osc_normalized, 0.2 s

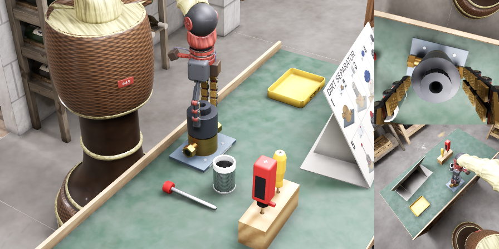R 693 7 135, 0 -1 -100, -64 77 -1, 98. Camera 1897 -740 1102, -71 41 -58, 52 85 -3

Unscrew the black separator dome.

[-0.002, 0.002, -0.001, 0.009, -0.005, -0.668, -0.49]
